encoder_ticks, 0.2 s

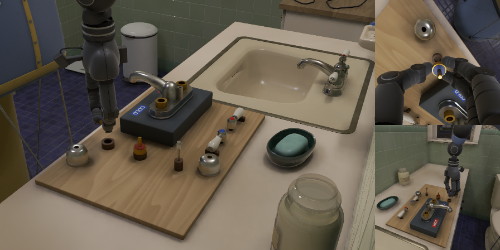R joints 123 31 -115 135 -64 16 51, 524 -91 85, -2 2 -100, -77 64 3, 15, tips 0 -20 176, 15 18 178, -15 18 178. Torso joints 538. Camera 1051 -683 543, -42 74 -52, 86 51 3
3453,2400,735,3589,1322,2228,2633,15,0,-20,176,15,18,178,-15,18,178,538

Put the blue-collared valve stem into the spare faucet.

3452,2381,743,3571,1322,2240,2549,1,0,-6,171,15,7,174,-15,9,174,538
